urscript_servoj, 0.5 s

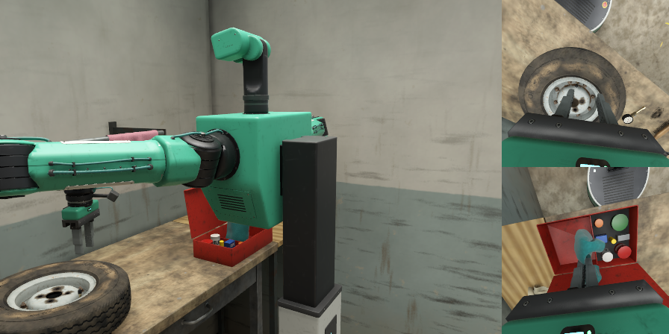R joints 99 82 -113 132 -98 79 -129, 389 -376 231, -1 0 -100, 0 100 0, 3. L joints 110 76 -121 132 -94 78 -99, 410 347 255, 1 0 -100, -43 90 0, 44. Torso joints 830. Base. Camera -547 971 656, 53 -83 -17, -84 -54 -2
servoj([1.7292, 1.4332, -1.9700, 2.3105, -1.7144, 1.3850, -2.2592]) # right
rq_move(248) # right
servoj([1.9259, 1.3223, -2.1116, 2.3005, -1.6430, 1.3610, -1.7360]) # left
rq_move(154) # left
set_torso([0.830])
set_base([0.000, 0.000, 0.0000])

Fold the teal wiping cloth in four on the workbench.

set_base([0.000, 0.000, 0.0003])
